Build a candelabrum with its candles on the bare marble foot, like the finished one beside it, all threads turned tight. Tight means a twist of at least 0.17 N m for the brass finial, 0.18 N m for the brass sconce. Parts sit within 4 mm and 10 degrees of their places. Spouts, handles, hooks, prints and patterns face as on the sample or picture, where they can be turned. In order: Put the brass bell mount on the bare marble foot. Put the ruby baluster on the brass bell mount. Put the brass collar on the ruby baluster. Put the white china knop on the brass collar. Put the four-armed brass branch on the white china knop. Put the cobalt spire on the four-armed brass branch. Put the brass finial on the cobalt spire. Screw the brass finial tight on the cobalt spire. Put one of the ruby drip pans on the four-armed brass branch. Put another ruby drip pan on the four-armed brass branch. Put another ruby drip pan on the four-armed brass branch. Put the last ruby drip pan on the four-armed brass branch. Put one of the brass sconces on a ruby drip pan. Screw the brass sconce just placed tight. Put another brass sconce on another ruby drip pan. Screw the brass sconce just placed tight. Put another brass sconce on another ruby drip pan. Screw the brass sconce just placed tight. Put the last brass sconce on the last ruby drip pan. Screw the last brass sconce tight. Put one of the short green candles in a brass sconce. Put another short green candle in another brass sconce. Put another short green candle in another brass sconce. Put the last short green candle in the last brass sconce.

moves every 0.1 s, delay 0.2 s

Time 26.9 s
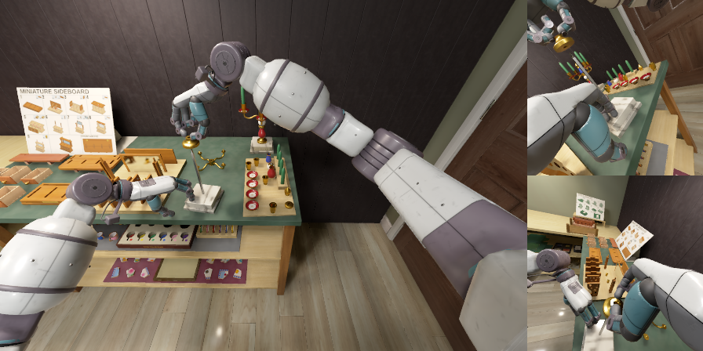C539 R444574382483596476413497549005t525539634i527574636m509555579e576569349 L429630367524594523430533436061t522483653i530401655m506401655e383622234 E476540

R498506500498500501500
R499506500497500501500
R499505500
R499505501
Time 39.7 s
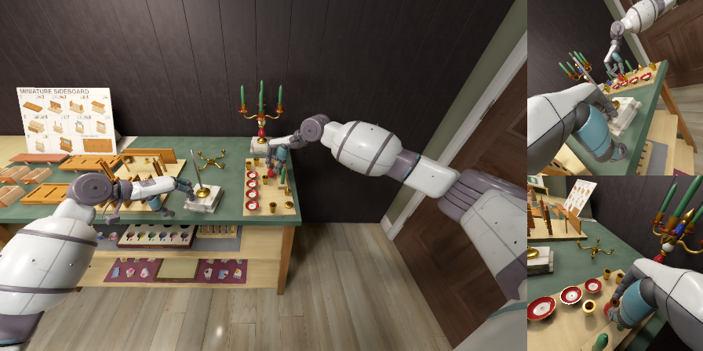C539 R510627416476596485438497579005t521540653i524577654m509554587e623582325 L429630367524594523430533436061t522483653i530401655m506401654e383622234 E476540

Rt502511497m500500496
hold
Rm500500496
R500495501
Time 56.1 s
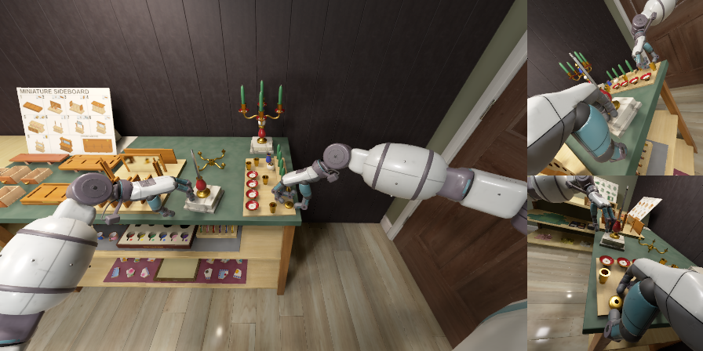C539 R525639373486596476408497540021t524529634i525587635m509554593e645573308 L429630367524594523430533437061t522483653i530401655m505401655e383622234 E476540

R500500500i500495500 Lm500502500
Ri500495500
Ri501495500 Lm501503500
Ri501495500
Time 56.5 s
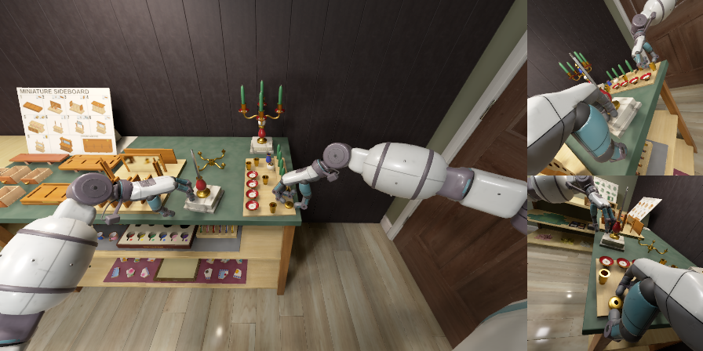C539 R525639373486596476408497540018t524529634i526581635m509554593e645573309 L429630367524594523430533437061t522483653i530401655m505401654e383622234 E476540

Ri501495500
Ri500495500
Rt500501500i499500500
Rt500504499i500498499m500500499
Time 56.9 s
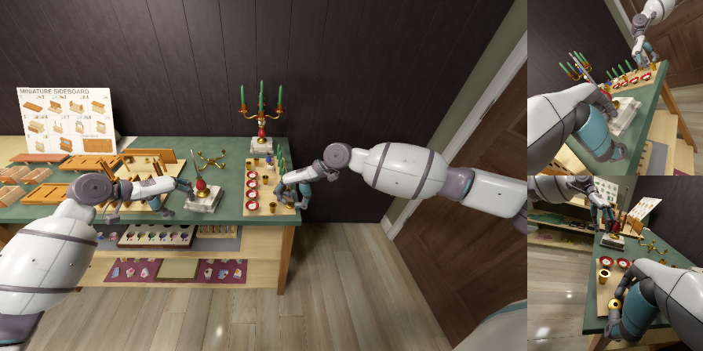C539 R525639373486596476408497540015t524529634i527575635m509554593e645573308 L429630367524594523430533436061t522483653i530401655m506401654e383622234 E476540

Rt500506498i501497498m500499496
hold
Rt500503498m500500496
Rm500500496
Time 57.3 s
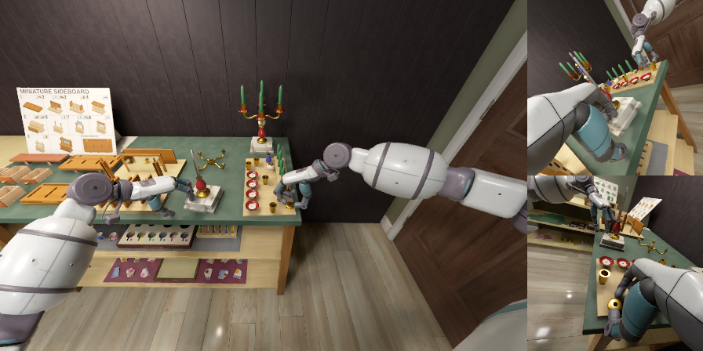C539 R525639373486596476408497540014t524531634i526576636m509554592e645573308 L429630367524594523430533436061t522483653i530401655m506401654e383622234 E476540

Ri501494497m500500496
hold
Rm500500496
hold
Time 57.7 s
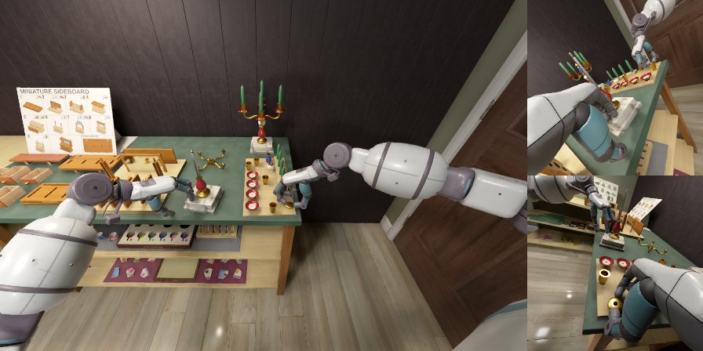C539 R525639373486596476408497540013t525532634i527577636m509554586e645573308 L429630367524594523430533436061t522483653i530401655m506401654e383622234 E476540

R500499501m500500496
R500496501
R499489501m500501497
R498481500
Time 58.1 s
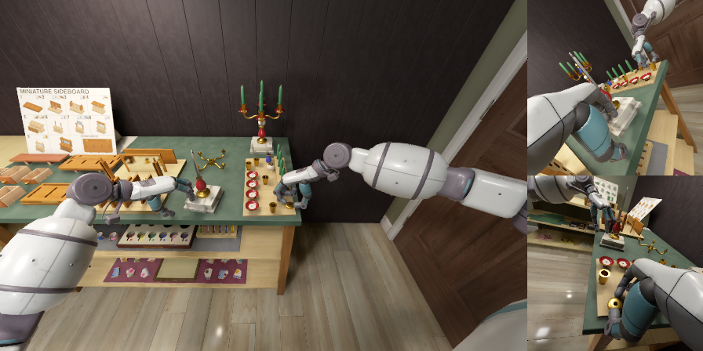C539 R525639373486596476408497540013t525532634i527577636m509554582e645573308 L429630367524594523430533436061t522483653i530401655m506401654e383622234 E476540

R495471501
R490461502
R480456503499501500500 Lm500502501
R469457503
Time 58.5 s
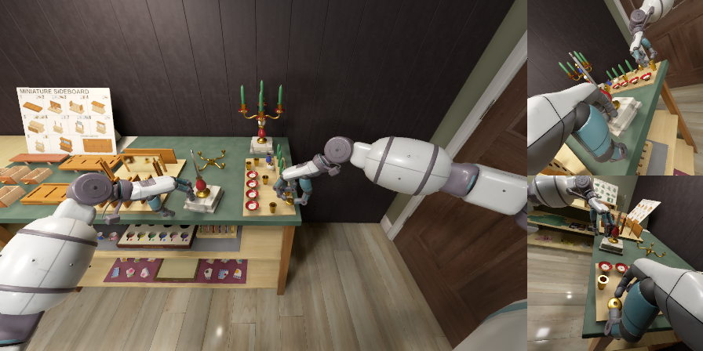C539 R524632373486596476408497540014t525532634i527577636m509555579e645571309 L429630367524594523430533436061t522483653i530401655m506402654e383622234 E476540

R461460505500502500500e474505525
R457462506500503500500e471505527
R456463506500504500500e468504528
R456464506500505500500
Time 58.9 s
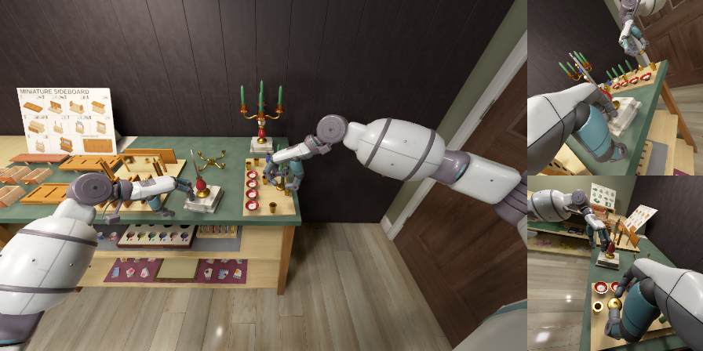C539 R513614374486596476409497541014t525532634i527577636m509555579e639572316 L429630367524594523430533436061t522483653i530401655m506401655e383622234 E476540

R456463506500506500500
R456463506500506500500 Lm499502500
R455464506500506500500
R455464506501506500500
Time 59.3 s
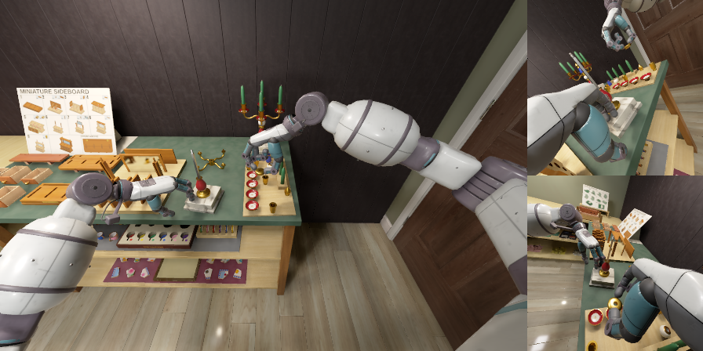C539 R495599376485596476412498547014t525532634i527577636m509555579e625574327 L429630367524594523430533436061t522483653i530401655m506401655e383622234 E476540

R455464505501506500500
R455465506501506501500e458489524
R452470506500505501500e455489523 Lm500501500
R449477506500504500500e452492521
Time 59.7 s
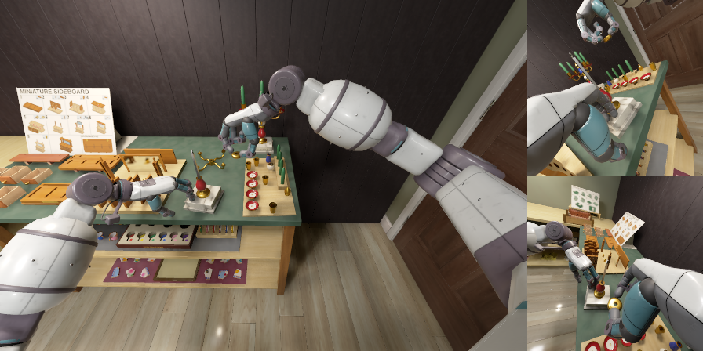C539 R477584378483596478416498554014t525532634i527577636m509555579e608572338 L429630367524594523430533437061t522483653i530401655m505402654e383622234 E476540

R447488507500503500500e450495518 Lm501501500
R449499507
R457508506 Lm501502500
R471514504
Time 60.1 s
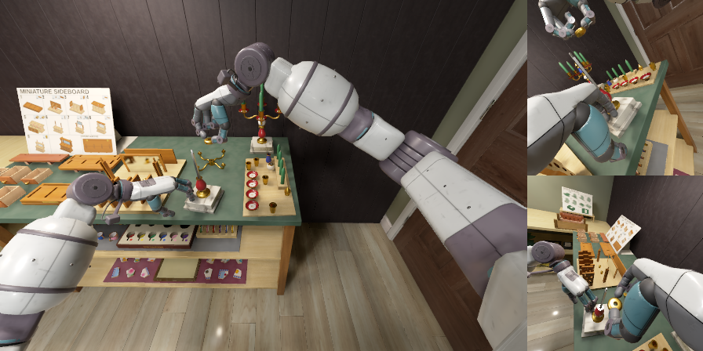C539 R457575381482596479419498559014t525532634i527577636m509555579e589569346 L429630367524594523430533436061t522483653i530401655m505401654e383622234 E476540

R485513503
R495509501
hold
hold
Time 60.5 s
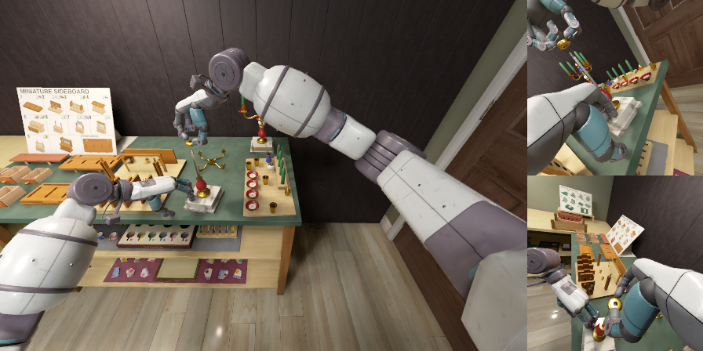C539 R444579382482596479420498559014t525532634i527577636m509555579e577570349 L429630367524594523430533436061t522483653i530401655m506401654e383622234 E476540

Rt499502499m500501499 Lm500502501
hold
R500502500
R500505500501500501500
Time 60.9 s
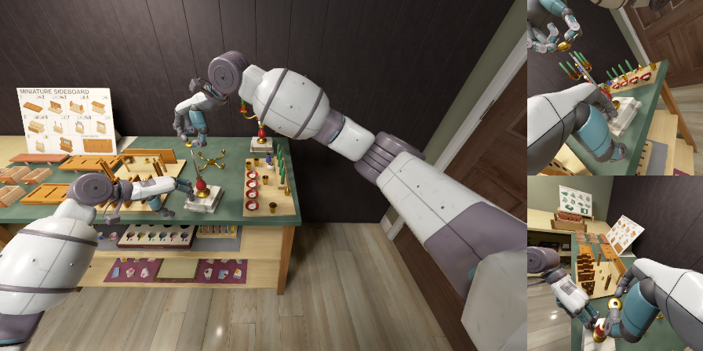C539 R444579382481596479420497560014t525532634i527577636m509555579e577571348 L429630367524594523430533436061t522483653i530401655m506401654e383622234 E476540

R500507499 Lm499503501
R500507499500500501500
R500505500
R500505501 Lm500502500
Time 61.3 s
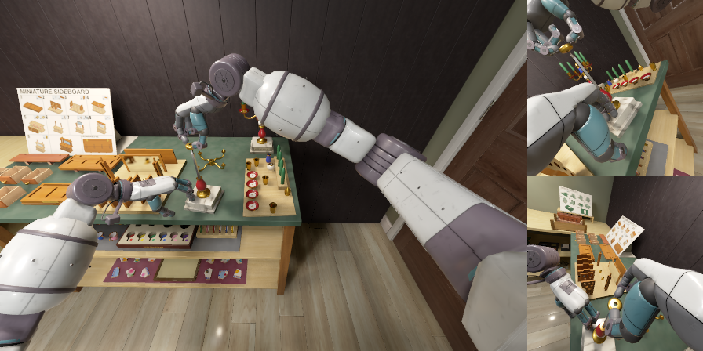C539 R444581382480596480420496560014t524531634i527577636m509556578e578572348 L429630367524594523430533436061t522483653i530401655m506401655e383622234 E476540

R499504501
R499505500
R499505500
R500506501
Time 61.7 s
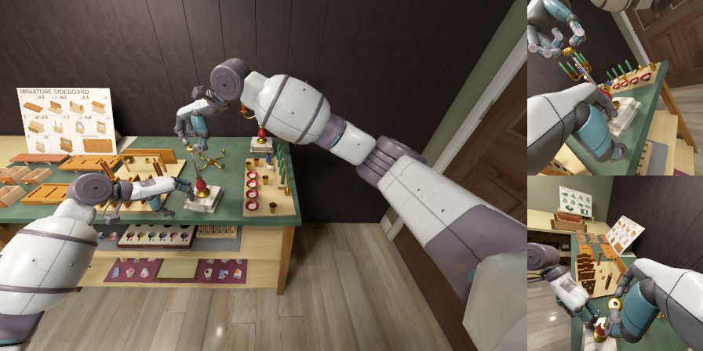C539 R444583382480596480420496560014t524531634i527577636m509556578e579573348 L429630367524594523430533437061t522483653i530401655m505401655e383622234 E476540

R500506501
R500506501
R500506500
R500506500
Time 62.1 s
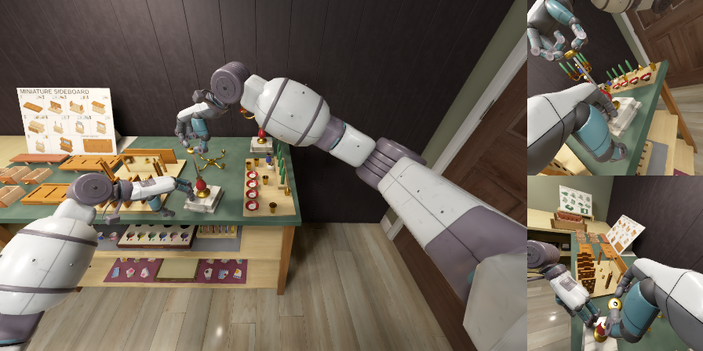C539 R444585382480596480420496560014t524531634i527577636m509556578e579574347 L429630367524594523430533437061t522483653i530401655m505401655e383622234 E476540

R500507501 Lm501502500
R500506501
hold
hold
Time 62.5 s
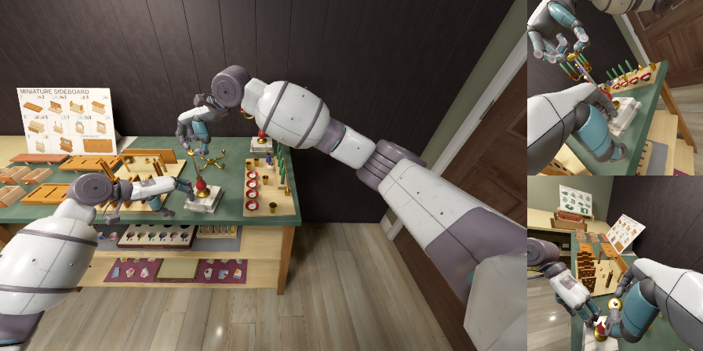C539 R444587382480596480420496560014t524531635i527577636m509556578e579576347 L429630367524594523430533437061t522483653i530401655m506401655e383622234 E476540

Lm500502500
hold
hold
hold
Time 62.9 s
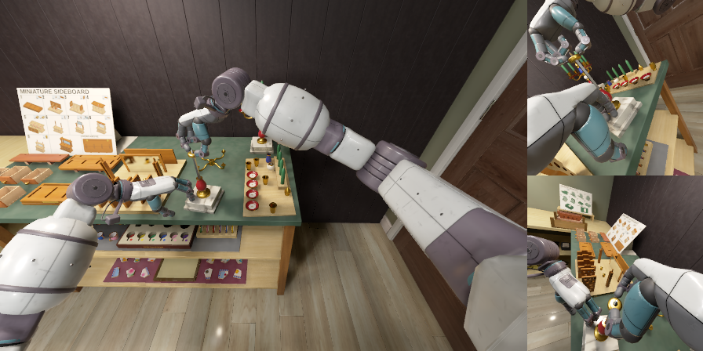C539 R444588382480596480420496560014t524531635i527577636m509556578e579576347 L429630367524594523430533436061t522483653i530402655m506401654e383622234 E476540

R500507501
R500516501
R500526501e505509496 Lm499503500
R500531501e506511495
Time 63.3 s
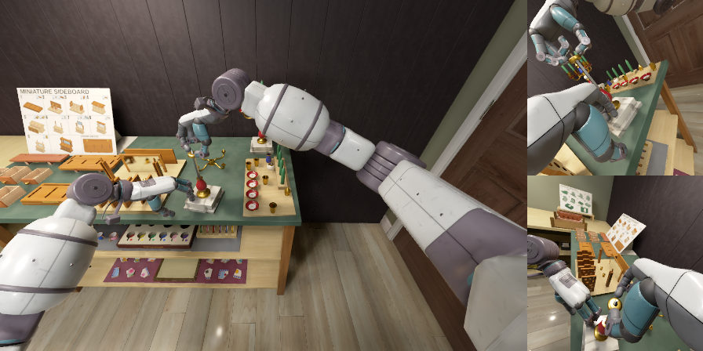C539 R444589382480596480420496560014t524531635i527577636m509556578e579576347 L429630367524594523430533436061t522483653i530401655m506401654e383622234 E476540

R500534500e506514494
R500535500e505517493
R500532500e504514494
R499526500
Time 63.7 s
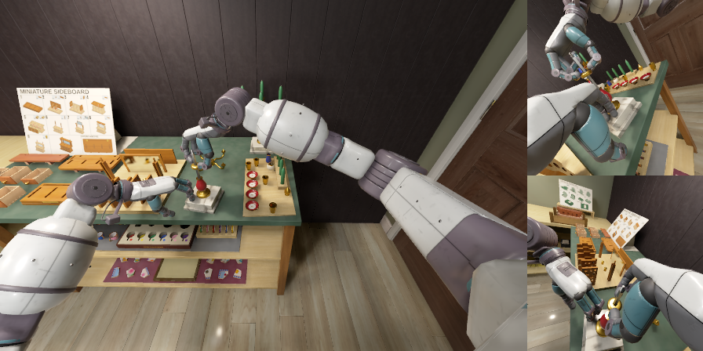C539 R444601382480596480420496560014t524532634i527577636m509556578e581581345 L429630367524594523430533437061t522483653i530401655m505401654e383622234 E476540

R500518500
R500512500 Lm500503500
R500506501
hold
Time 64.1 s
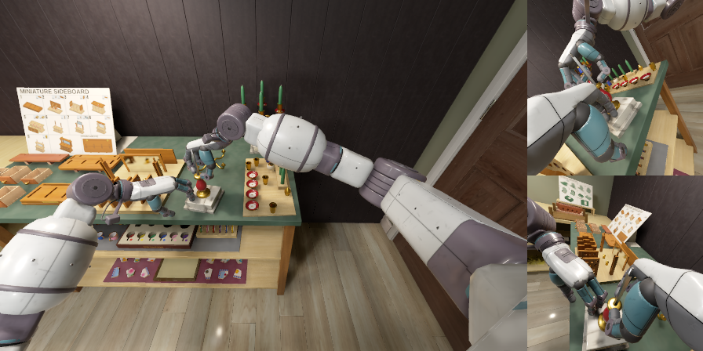C539 R444611382480596480420496560014t524532634i527577636m509556578e582585343 L429630367524594523430533437061t522483653i530401655m505401654e383622234 E476540

hold
Ri500496498
Rt500501499i500499499 Lm501503501
Rt500499500i500501500
hold
